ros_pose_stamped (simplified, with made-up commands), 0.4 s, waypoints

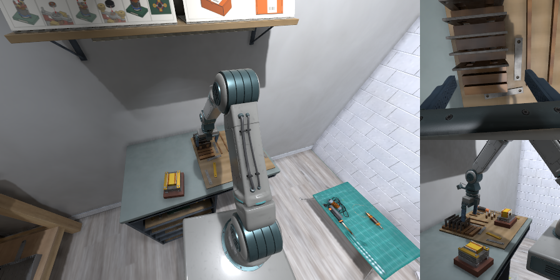R 581 57 98, 13 2 -99, 14 -99 0, 108. Base. Camera 2 137 749, 67 -11 -73, -17 -99 0
pose: {position: {x: 0.5813, y: 0.0570, z: 0.0981}, orientation: {x: -0.995, y: -0.071, z: -0.066, w: 0.007}}
gripper: {position: 0.1078}
base: {forward: 0.0000, left: 0.0000, turn_left: 0.000}

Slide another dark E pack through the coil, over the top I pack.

pose: {position: {x: 0.5886, y: 0.0748, z: 0.0985}, orientation: {x: -0.994, y: -0.075, z: -0.075, w: 0.008}}
